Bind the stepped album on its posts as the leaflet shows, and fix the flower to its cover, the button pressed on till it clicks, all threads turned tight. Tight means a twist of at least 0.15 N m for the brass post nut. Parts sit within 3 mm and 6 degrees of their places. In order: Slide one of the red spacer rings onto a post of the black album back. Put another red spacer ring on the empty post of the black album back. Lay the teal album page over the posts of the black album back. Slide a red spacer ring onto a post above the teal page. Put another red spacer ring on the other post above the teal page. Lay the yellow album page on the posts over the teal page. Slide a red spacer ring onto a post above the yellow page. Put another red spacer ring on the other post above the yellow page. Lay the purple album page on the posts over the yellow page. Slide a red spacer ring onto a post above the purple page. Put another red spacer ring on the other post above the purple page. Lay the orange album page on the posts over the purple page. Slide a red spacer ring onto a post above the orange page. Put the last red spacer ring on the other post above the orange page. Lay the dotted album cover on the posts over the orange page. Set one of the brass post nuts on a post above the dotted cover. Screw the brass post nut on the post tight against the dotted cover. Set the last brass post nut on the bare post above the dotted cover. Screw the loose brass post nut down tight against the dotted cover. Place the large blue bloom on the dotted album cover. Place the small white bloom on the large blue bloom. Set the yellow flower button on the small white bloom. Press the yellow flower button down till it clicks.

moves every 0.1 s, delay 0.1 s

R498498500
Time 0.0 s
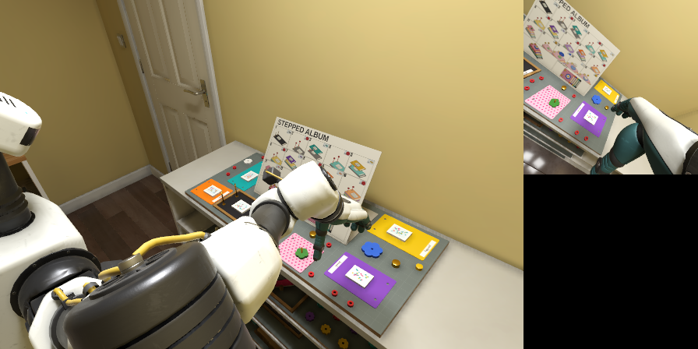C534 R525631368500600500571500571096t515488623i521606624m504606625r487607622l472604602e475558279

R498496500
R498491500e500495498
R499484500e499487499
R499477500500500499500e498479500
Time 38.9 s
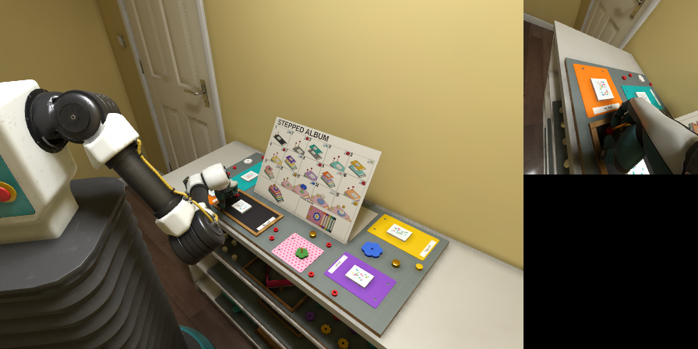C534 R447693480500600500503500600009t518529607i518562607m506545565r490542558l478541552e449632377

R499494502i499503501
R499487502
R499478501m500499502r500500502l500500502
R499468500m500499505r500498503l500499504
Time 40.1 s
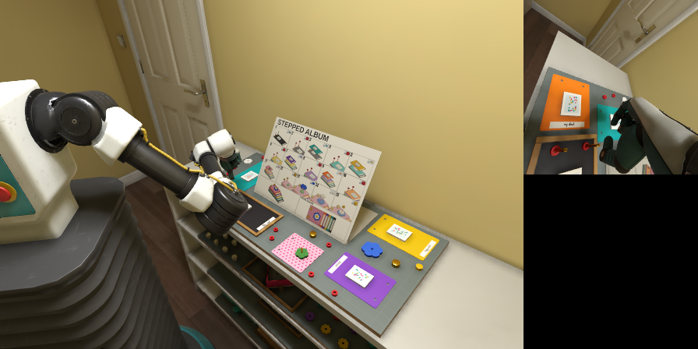C534 R458671501522597507470500596011t518529606i517565608m507544574r490539565l479540558e461625395

R520504544508475484500
R520507543509476485500
R519512538509480488500
R516516532508484490500
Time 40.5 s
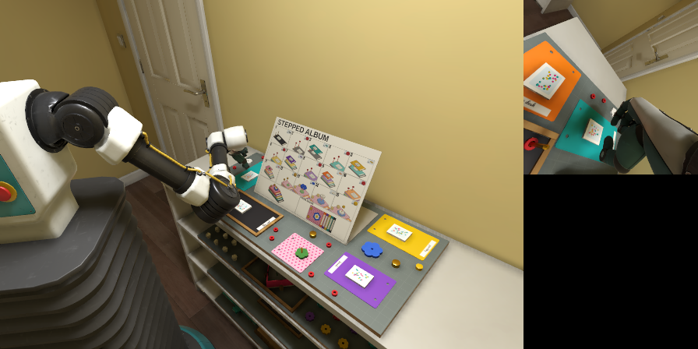C534 R467674517535590525443500582011t518529606i517565608m507544574r490540566l478539559e457629406

R511517522506488493500
R505515512504492495500
R502510504502496497500
R500504500
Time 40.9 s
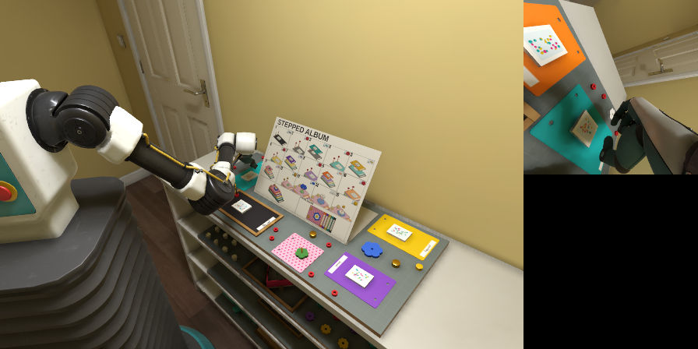C534 R472681526538585536432500573011t518529606i517565608m507544574r490540566l478539559e452630415

R499500499
hold
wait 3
R500498498
R500497498
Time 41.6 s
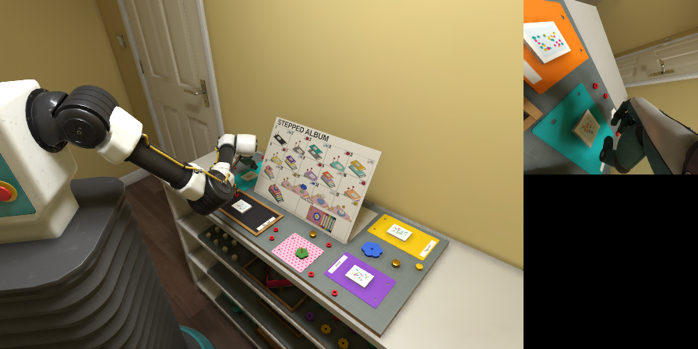C534 R472682526539585536431500573011t518529606i517565608m507544574r490540566l478539559e452630415

hold
hold
hold
R499501499t498490501i498512500
R499504499t497486504i497516504
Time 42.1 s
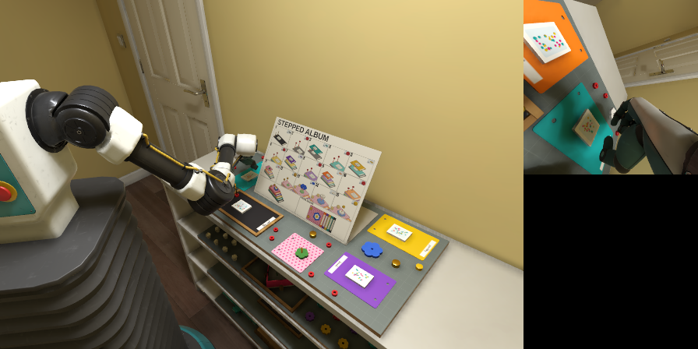C534 R472681525539585536431500573011t518529606i517565608m507544574r490540566l478539559e452630415

R500507500t498486504i498514504
R500509501t499492503i499506503
R500511501
R499512501
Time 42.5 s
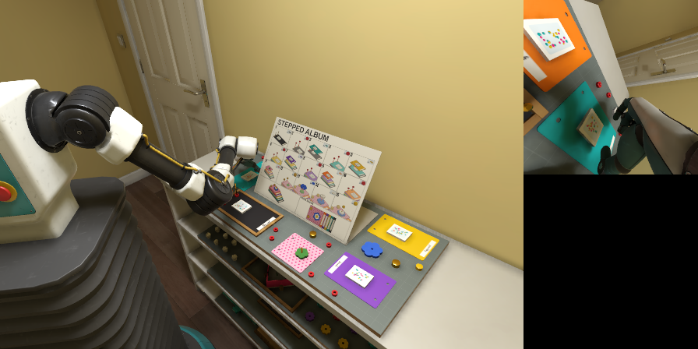C534 R472685525539585536431500573034t515513610i515581612m507544574r490540566l478539559e451631416

R499511500
R499508499
R500506499
R499505499
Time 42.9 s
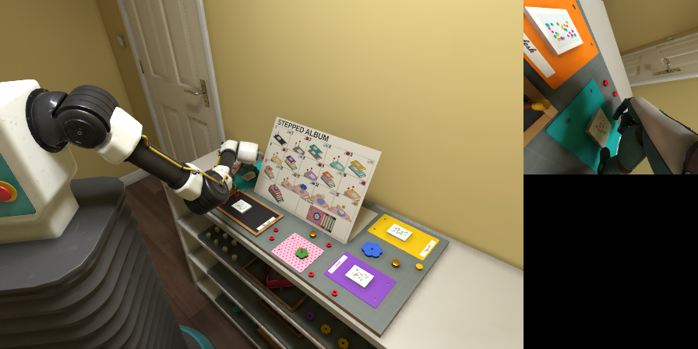C534 R472690526539585536431500573035t515512611i515581612m507544574r490540566l478539559e448632418

R499504500
R499502500
R499501500
R499501499
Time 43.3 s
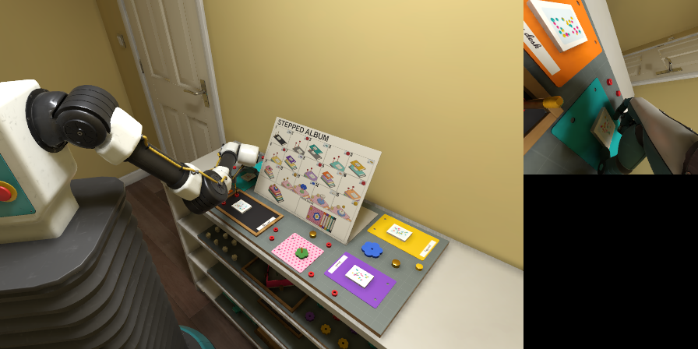C534 R473692526539585536431500573035t515512611i515581612m507544574r490540566l478539559e447632419

hold
R499500499
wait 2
R499501499t501505496i501495496
R499502499
